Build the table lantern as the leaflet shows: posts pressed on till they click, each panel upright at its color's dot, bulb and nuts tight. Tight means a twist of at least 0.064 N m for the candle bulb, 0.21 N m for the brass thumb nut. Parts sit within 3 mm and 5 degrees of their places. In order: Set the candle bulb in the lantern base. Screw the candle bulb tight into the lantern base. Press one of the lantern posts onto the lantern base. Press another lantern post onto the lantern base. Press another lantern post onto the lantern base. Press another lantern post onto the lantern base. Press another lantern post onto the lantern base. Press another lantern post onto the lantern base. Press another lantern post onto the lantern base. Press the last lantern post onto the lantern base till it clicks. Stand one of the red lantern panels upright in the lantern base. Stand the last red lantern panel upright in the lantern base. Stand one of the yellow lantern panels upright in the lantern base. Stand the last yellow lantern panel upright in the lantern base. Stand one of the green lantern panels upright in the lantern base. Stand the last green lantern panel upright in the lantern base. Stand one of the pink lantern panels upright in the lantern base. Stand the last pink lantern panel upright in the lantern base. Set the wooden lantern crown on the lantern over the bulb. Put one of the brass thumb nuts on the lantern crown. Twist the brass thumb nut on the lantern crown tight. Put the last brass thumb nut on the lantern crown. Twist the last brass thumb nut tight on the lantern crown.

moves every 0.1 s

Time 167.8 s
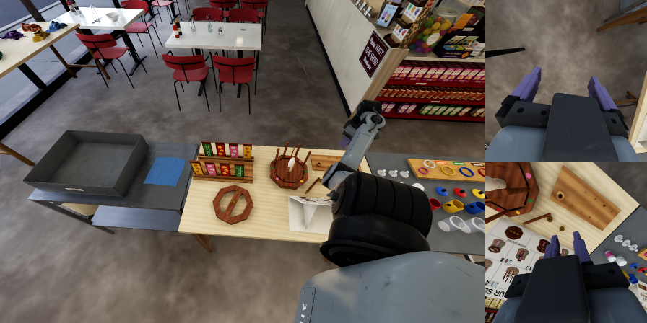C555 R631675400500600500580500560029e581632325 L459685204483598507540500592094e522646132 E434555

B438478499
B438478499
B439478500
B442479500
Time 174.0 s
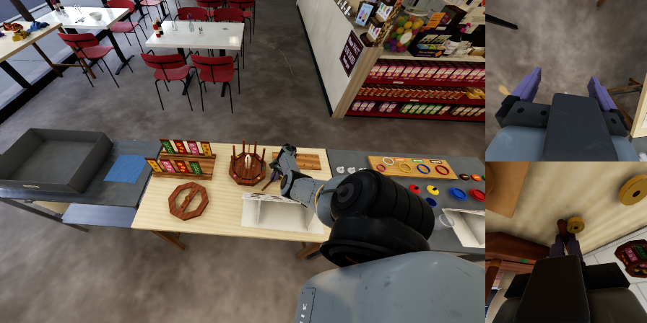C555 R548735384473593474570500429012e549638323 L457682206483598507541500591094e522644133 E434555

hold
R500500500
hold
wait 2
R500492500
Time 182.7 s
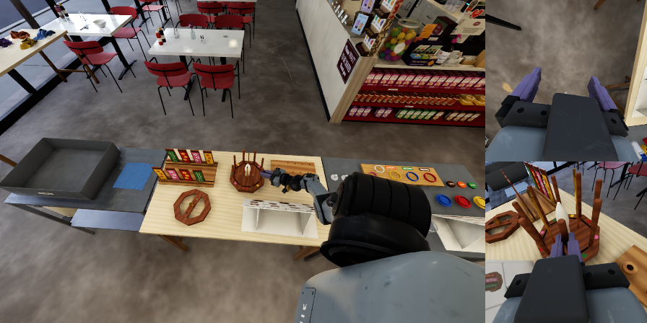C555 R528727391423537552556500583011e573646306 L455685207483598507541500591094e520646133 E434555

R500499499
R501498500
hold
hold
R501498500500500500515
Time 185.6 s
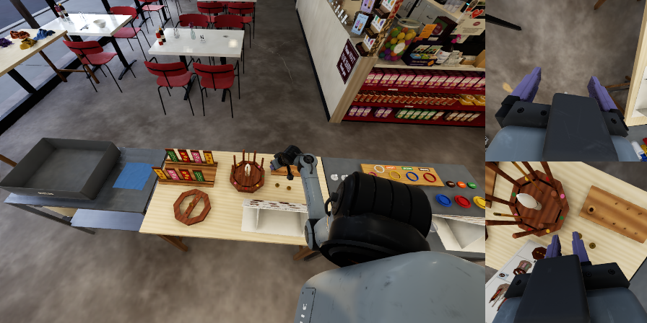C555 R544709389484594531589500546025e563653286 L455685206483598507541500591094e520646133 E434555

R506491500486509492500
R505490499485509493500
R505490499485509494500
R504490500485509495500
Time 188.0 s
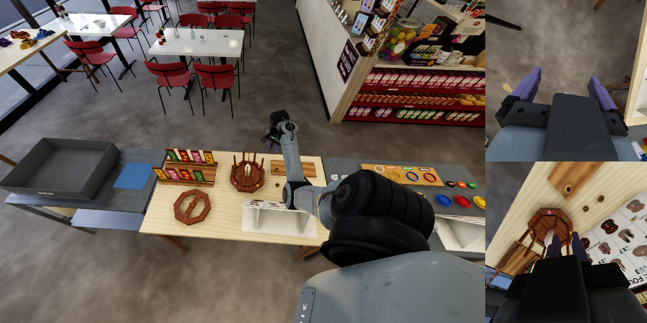C555 R540692406500600500575500434024e547644317 L455685206483598507541500591094e520646133 E434555

R497492509500519500500
R497492509500519500500
R497492510500518500500
R496492510500519500500
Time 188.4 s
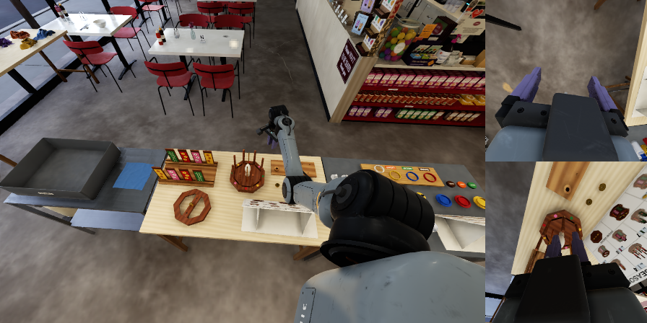C555 R539688411500600499553499415024e547642321 L455685206483598507541500591094e520646133 E434555

R496492509501519500500
R497492509501519500500
R497491509500518500500
R496490511500515500500
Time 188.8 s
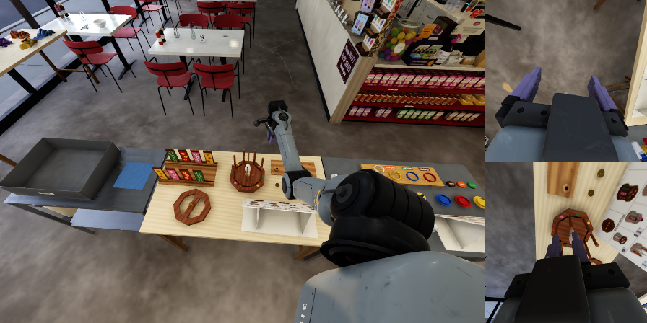C555 R538684415500600500527500404024e547639324 L455685206483598507541500591094e520646133 E434555

R496491511500511500500
R498495506
R500498502500501500500
hold
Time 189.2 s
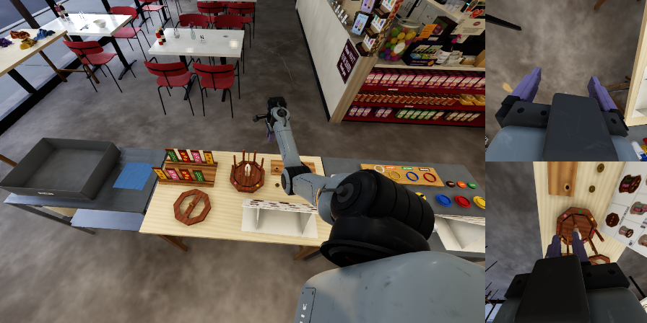C555 R537683417500600500520500402024e546637327 L455685206483598507541500591094e520646133 E434555

hold
R500501500
R500505500e500505500 L500505500e500505500
R500513500e500513500 L500513500e500513500
R500520500e500519500 L500520500e500519500
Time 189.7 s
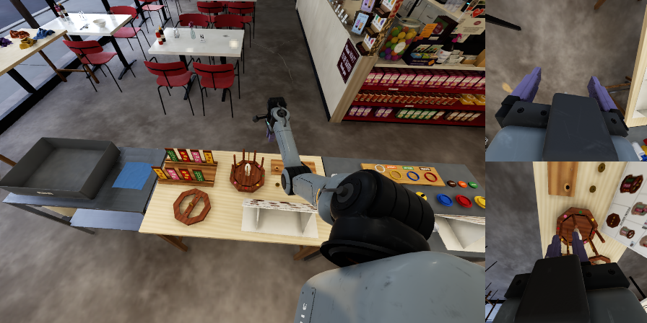C555 R538686415500600500520500402024e547640326 L456688205483598507541500591094e521649131 E434555

R500524499e500521499 L500524500e500520499
R500524500e500520499 L500524500e500520499
R500521500e500520500 L500521499e500520499
R500519500e500520500 L500519500e500520500
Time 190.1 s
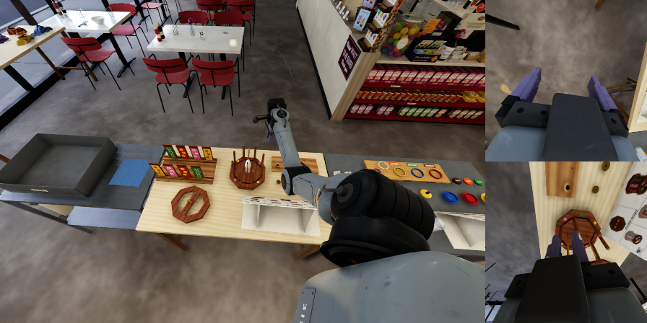C555 R537687417500600500520500402024e547640327 L455689206483598507541500591094e521649133 E434555

R499516500e500520500 L500515500e500520501
R500509500e500515501 L500508500e500516502
Re500506500
hold
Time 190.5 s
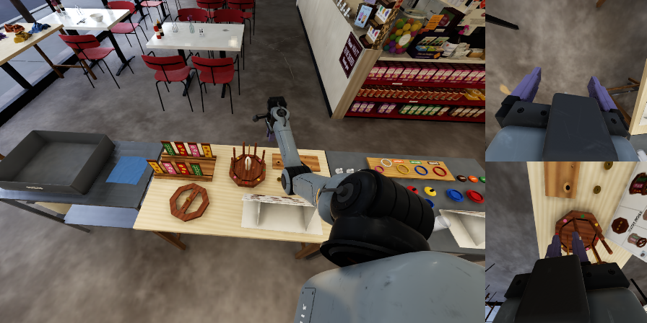C556 R538680415500600500521500402024e549635326 L458682204483598507540500592094e525644132 E434555

hold
L500501500
hold
B503501501
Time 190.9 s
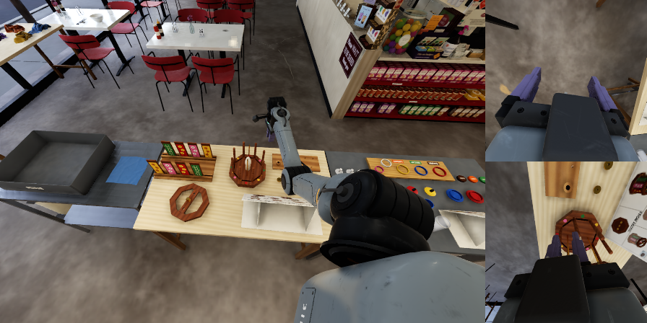C556 R538681415500600500521500402024e549635326 L458683204483598507540500592094e525644131 E434555

B511503502
R498500500 B520506504
B529509505
B538511507
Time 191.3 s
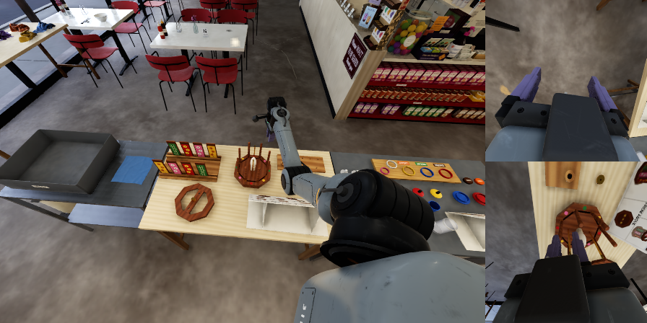C555 R533685417500600500520500402024e542639328 L451687207483598507541500591094e517648133 E434555

B545513509
B551515510
B556518510
B560520511
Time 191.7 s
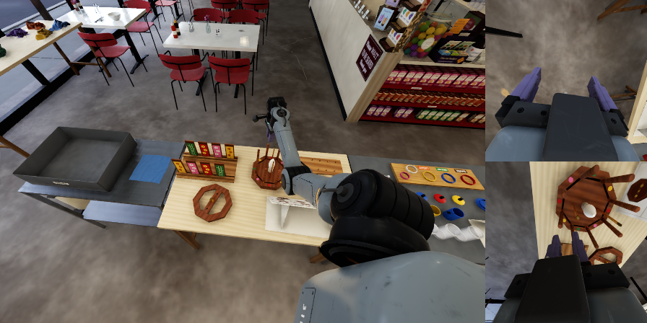C555 R533684417500600500521500402024e544638328 L453686206483598507540500592094e520647133 E434555

B562520512
B563520513
B563519512
B561518512
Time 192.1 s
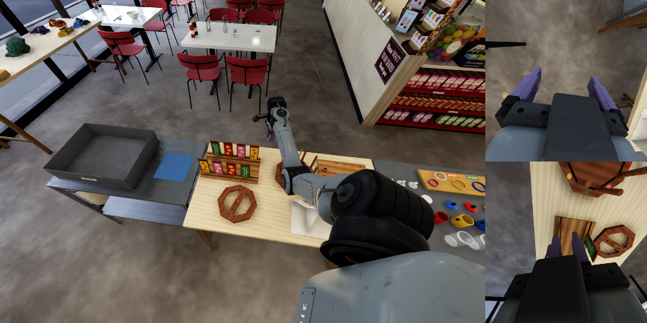C555 R533682414500600500520500402024e543637324 L451684203483598507541500591094e517646130 E434555

B558518511
B554517510
B549515509
B542512509
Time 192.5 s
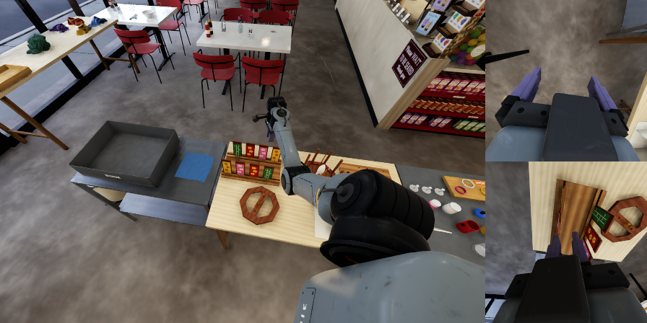C555 R533684419500600500519500402024e543638330 L451686209483598507541500591094e516648136 E434555

B534510507
B525507505
B516505503
B507502501
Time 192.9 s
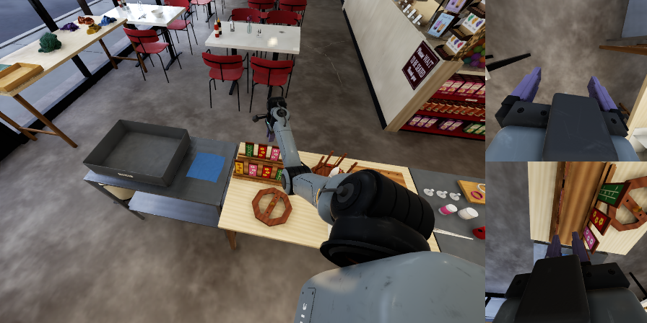C555 R539684417500600500520500402024e549638328 L458686206483598507541500591094e524648133 E434555

hold
hold
hold
hold
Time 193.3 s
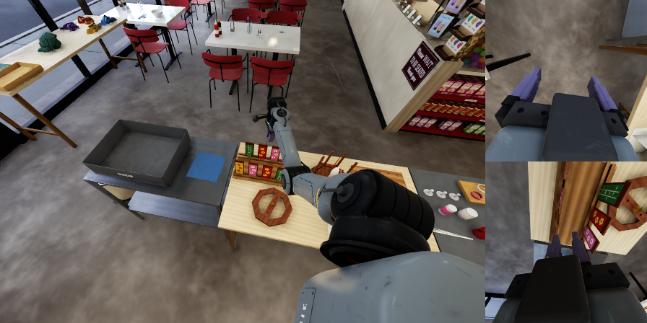C555 R540684417500600500520500402024e550638327 L458686206483598507541500591094e524647133 E434555

hold
hold
R496507504500505500500
R492515509500510500500
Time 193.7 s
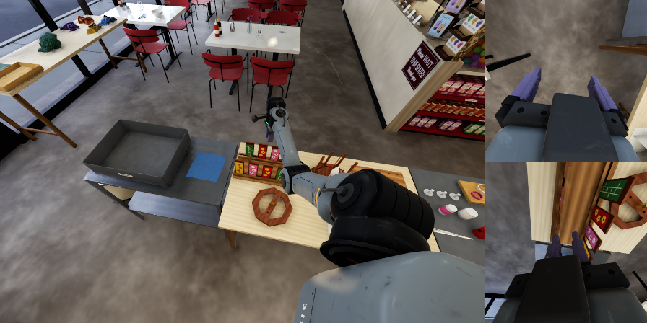C555 R538686418500600500515500401024e549638328 L458686206483598507541500591094e524647133 E434555

R490519512500513500500
R490520513500516500500
R490523512501517500500
R492525511501516500500
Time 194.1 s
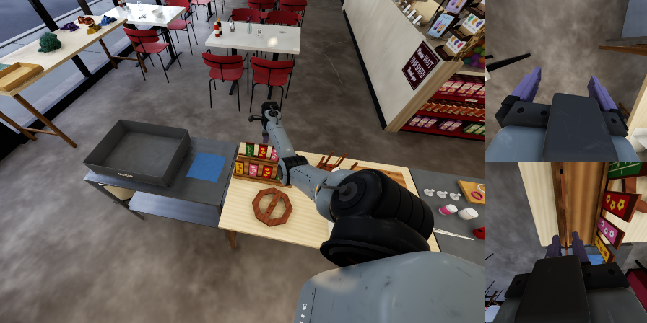C555 R534696424500600500491500400024e546633334 L458686206483598507541500591094e524647133 E434555

R495527506500512500500
R497527503501508500500
R499525501
R500521500500501500500
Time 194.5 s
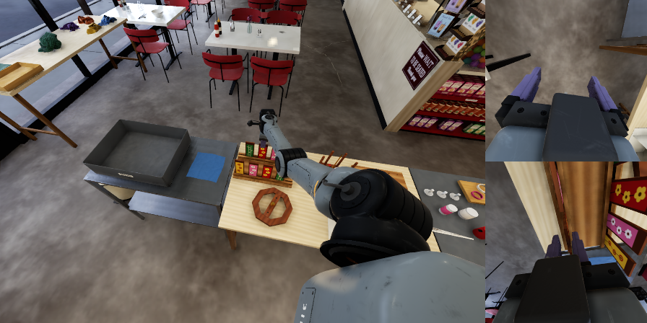C555 R533708425500600500481500402024e544628338 L458686206483598507541500591094e524647133 E434555

R500511500
hold
hold
hold
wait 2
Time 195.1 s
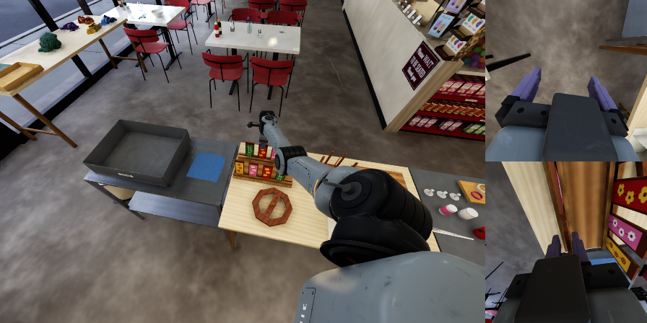C555 R533709425500600500480500402024e544626340 L458686206483598507541500591094e524647133 E434555

R501501500
hold
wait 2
R500500500500500500476
hold
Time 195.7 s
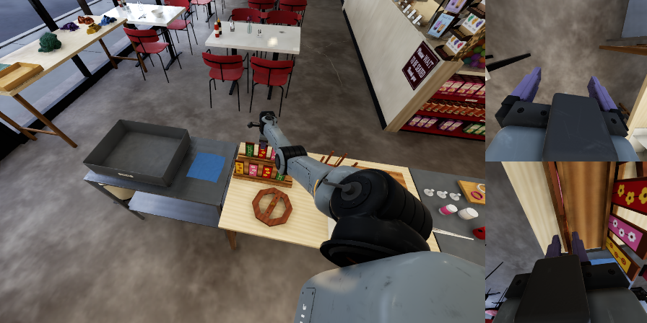C555 R533710425500600500481500402024e544626340 L458686206483598507541500591094e524647133 E434555

hold
hold
hold
hold
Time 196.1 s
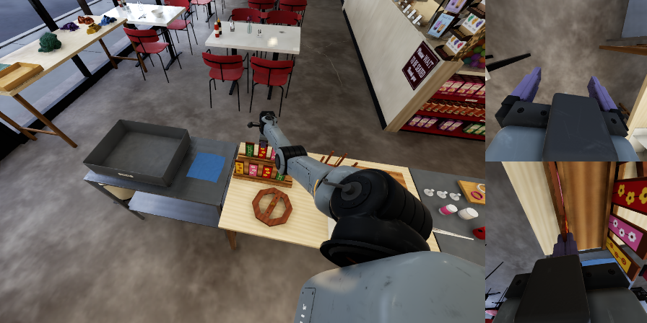C555 R533710425500600500480500402005e544626340 L458686206483598507541500591094e524647133 E434555

R500500500
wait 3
R500490499
R501481500
R506483503
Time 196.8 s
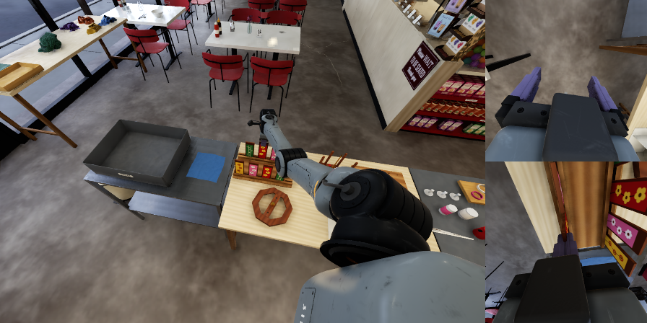C555 R534705425500600500481500402005e544628338 L458686206483598507541500591094e524647133 E434555

R515486508
R529486513
R540485515
R547485513500501500500
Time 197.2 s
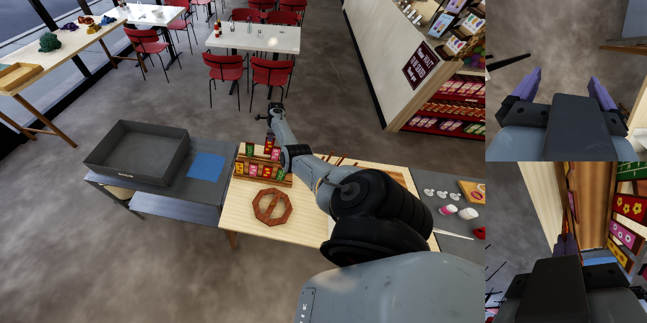C555 R545699430500600500481500402005e549625342 L458686206483598507541500591094e524647133 E434555

R549486510
R550488506
R551489503
R551491499500501500500
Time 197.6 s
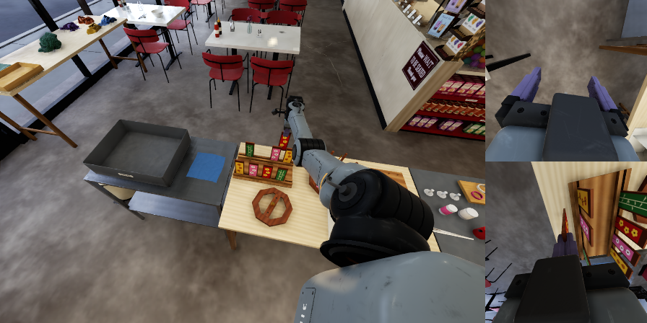C555 R568693433500600500480500402005e559621344 L458686206483598507541500591094e524647133 E434555

R551493495
R551495491500501499500
R551497489
R550499487
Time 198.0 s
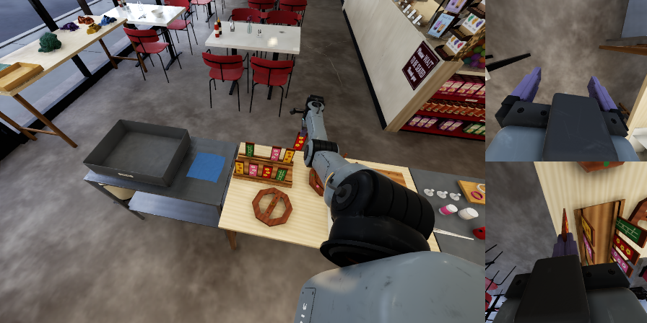C555 R590691429500600500478500402005e569622343 L458686206483598507541500591094e524647133 E434555

R549500486500501500500
R549503483e525502491
R549505481
R548506480
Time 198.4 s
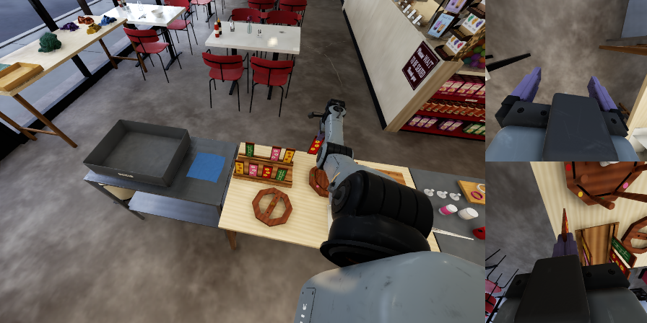C555 R613692422500600500478500403005e580623339 L458686206483598507541500591094e524647133 E434555

R546508480500501500500
R545510479
R543511478500501499500
R533510480
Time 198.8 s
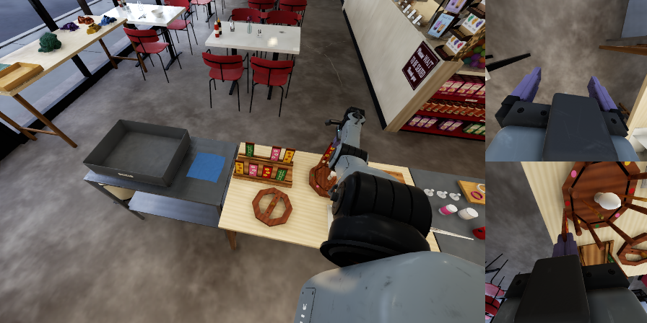C555 R633696413500600500476500403005e589621336 L458686206483598507541500591094e524647133 E434555

R520509484
R509506491
hold
hold
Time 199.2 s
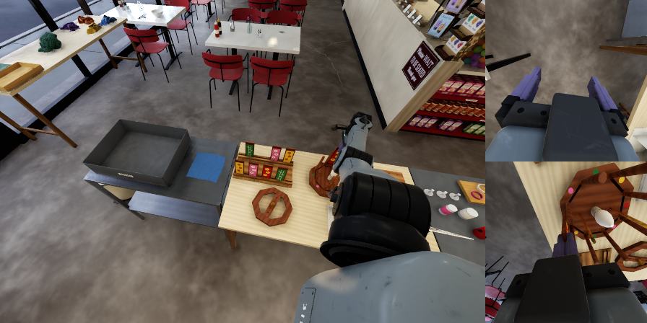C555 R638699408500600500476500403005e591622334 L458686206483598507541500591094e524647133 E434555

hold
R498501495
R496501492
R496503492
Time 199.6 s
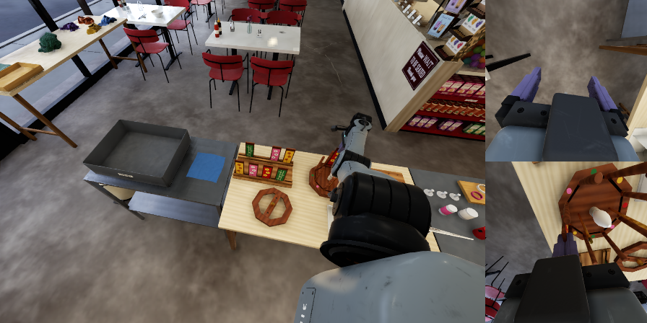C555 R637699406500600500476500403005e590625331 L458686206483598507541500591094e524647133 E434555

R497503496
R499504499
R500506499
R500509500
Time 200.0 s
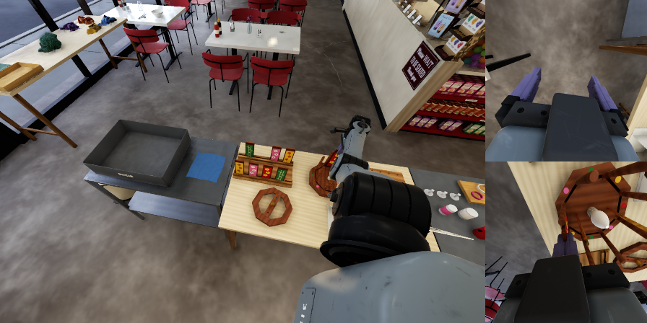C555 R637701405500600500476500403005e589627330 L458686206483598507541500591094e524647133 E434555

R500511500
R500512500
R500511500
R500506500
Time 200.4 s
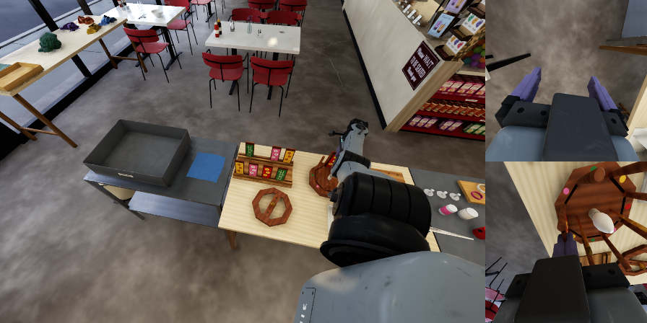C555 R637706405500600500476500403005e590625332 L458686206483598507541500591094e524647133 E434555

hold
hold
R500502499500500500519
hold
hold
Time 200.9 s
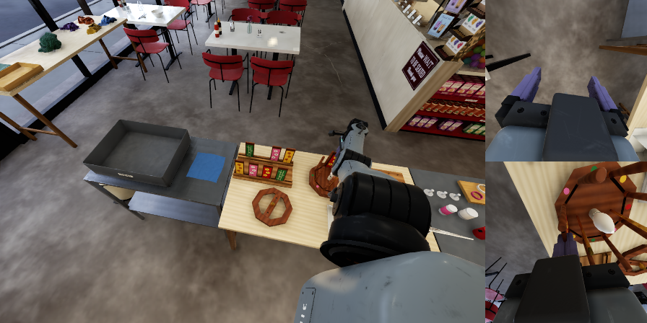C555 R637706405500600500476500403005e591624332 L458686206483598507541500591094e524647133 E434555

hold
hold
hold
hold
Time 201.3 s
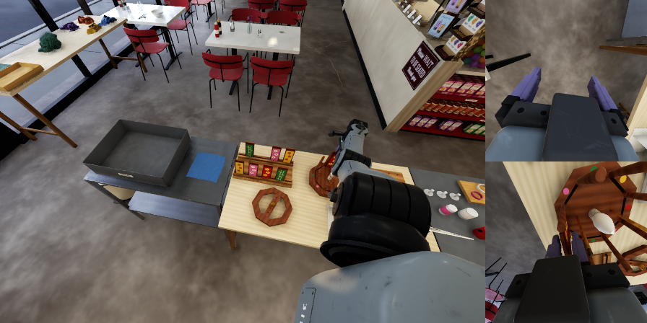C555 R637707405500600500476500403024e591624332 L458686206483598507541500591094e524647133 E434555

hold
R500490500
R499480500
R495479501
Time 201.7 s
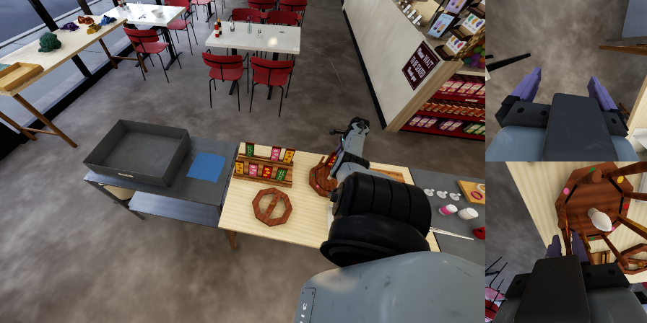C555 R637702405500600500476500403024e589627330 L458686206483598507541500591094e524647133 E434555

R489482503
R477484507
R464484509
R454485508
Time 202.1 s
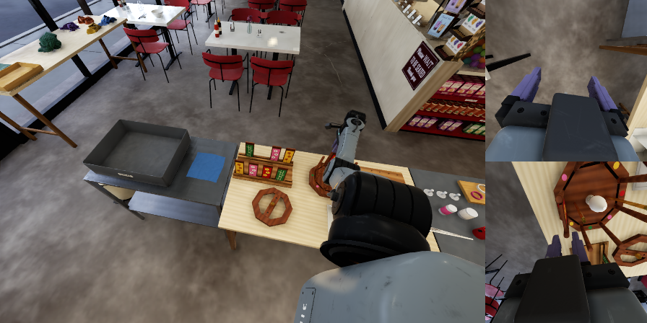C555 R627694408500600500476500403024e583632328 L458686206483598507541500591094e524647133 E434555

R451486506500499500500
R451488502
R450491499500499501500
R449496494
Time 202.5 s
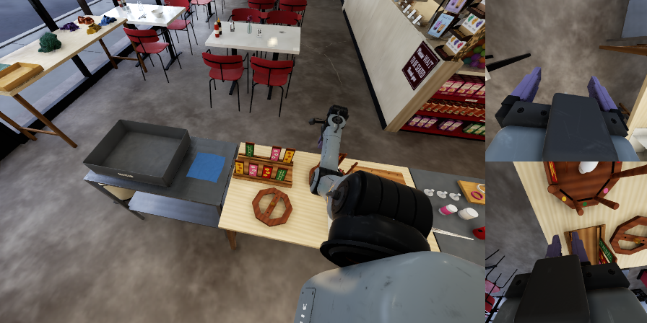C555 R605689409500600500478501403024e573639324 L458686206483598507541500591094e524647133 E434555

R449500490
R450504486499499500500
R452506484
R453509483500499500500
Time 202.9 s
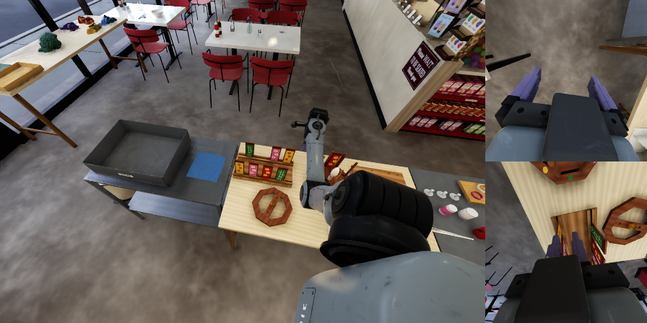C555 R582690403501600500478500402024e565646315 L458686206483598507541500591094e524647133 E434555

R453511483e481512478
R453511483500499501500
R453511483
R452512483
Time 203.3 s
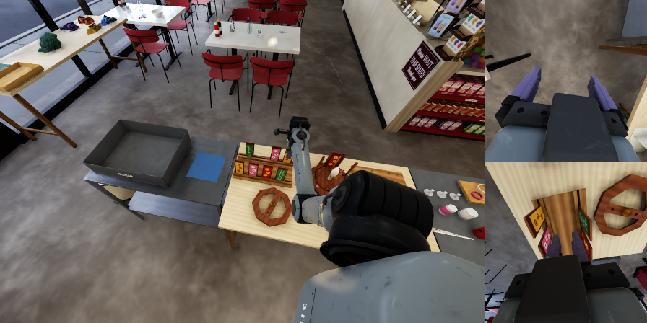C555 R561695396500600500480500402024e557650306 L458686206483598507541500591094e524647133 E434555

R453513484499499500500
R456512487
R461512489
R473514493
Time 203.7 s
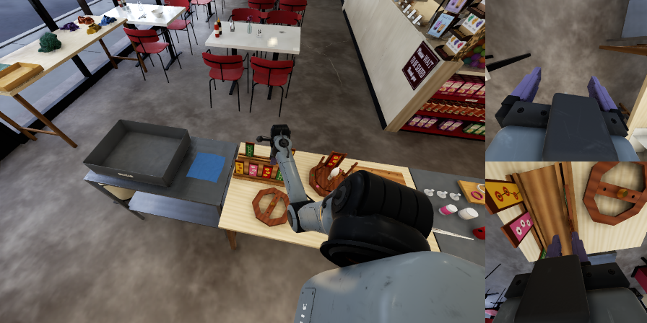C555 R542700390501600500480500402024e554652300 L458686206483598507541500591094e524647133 E434555

R486517496
R496519499
R499520500
R500513500
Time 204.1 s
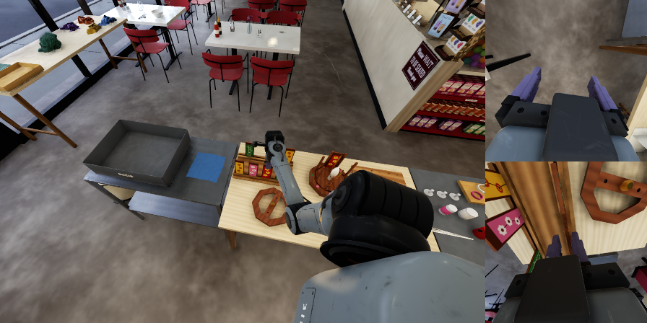C555 R538709389500600499480500402024e552652300 L458686206483598507541500591094e524647133 E434555

hold
hold
hold
R500501500500500500476
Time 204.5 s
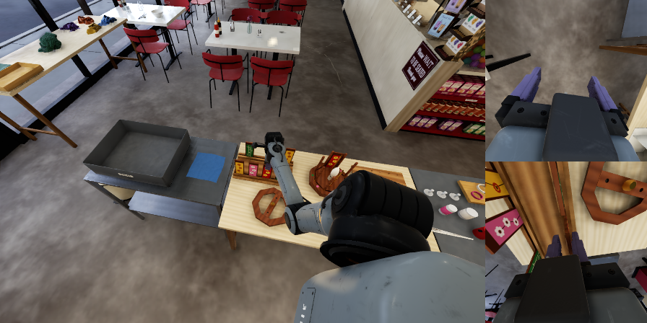C555 R538709389500600500480500402024e552652299 L458686206483598507541500591094e524647133 E434555

hold
R500500500
hold
hold
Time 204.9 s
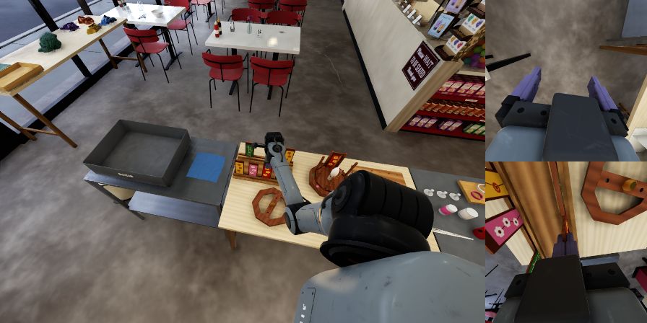C555 R538710389500600500480500402005e552652299 L458686206483598507541500591094e524647133 E434555

hold
hold
hold
R500490500
R501482500
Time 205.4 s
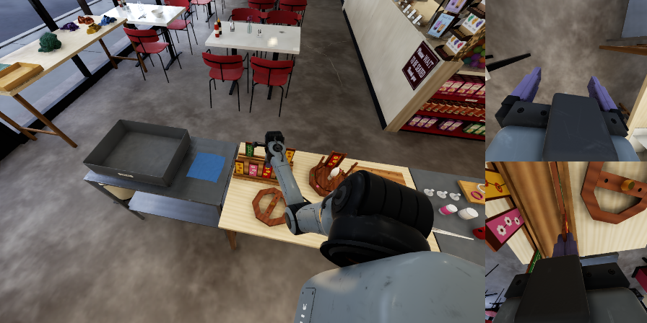C555 R538707389500600500480500402005e552652299 L458686206483598507541500591094e524647133 E434555

R508483504
R516487507
R530487511
R541485512
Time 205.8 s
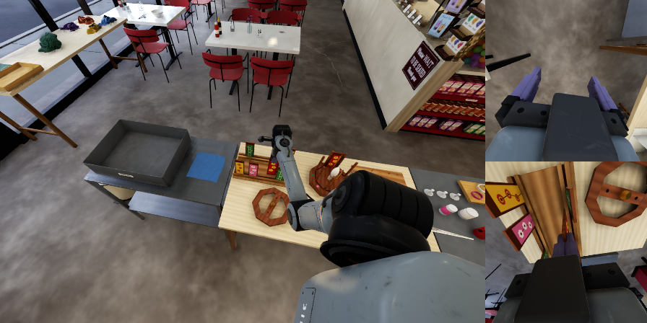C555 R548700392500600500480500402005e554652302 L458686206483598507541500591094e524647133 E434555

R548483506500501500500
R549483499
R548484489
R546485481
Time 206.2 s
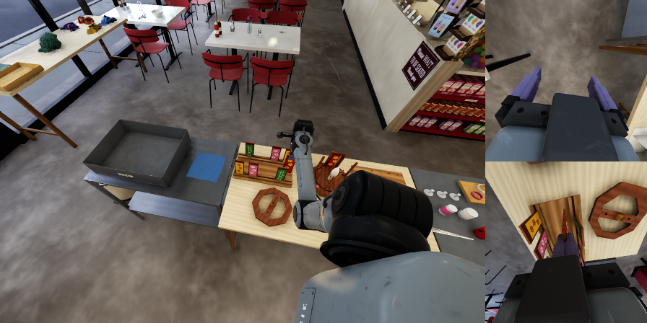C555 R569693390500600500479500402005e559652302 L458686206483598507541500591094e524647133 E434555

R543487474500501500500e506505483
R541490470e503505480
R540494467e503505479
R540496466499501499500e502504480
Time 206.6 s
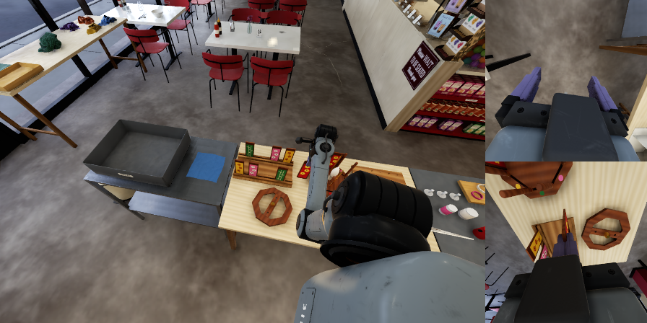C555 R588689376499600500478500402005e561654293 L458686206483598507541500591094e524647133 E434555

R540500466e501503482
R542503468500501500500e502502485
R544507472500501500500e503501490
R545511477
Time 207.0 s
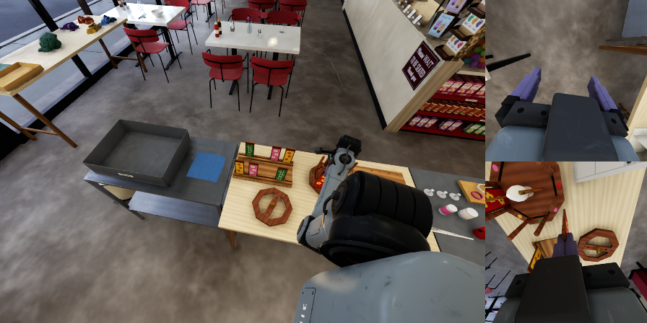C555 R607691363499600500477500403005e561655287 L458686206483598507541500591094e524647133 E434555

R546515484
R546516492500501499500
R536514500
R524511506
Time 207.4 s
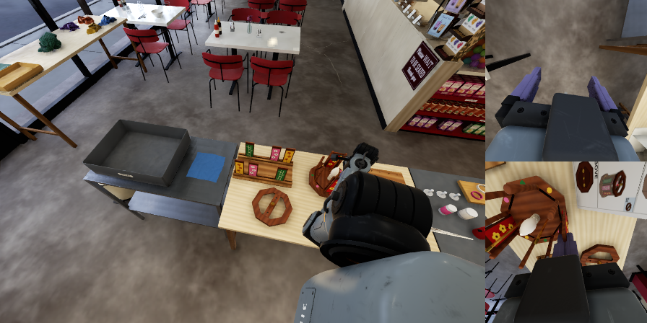C555 R624697360500600500476500403005e566654290 L458686206483598507541500591094e524647133 E434555

R512507506
hold
hold
hold
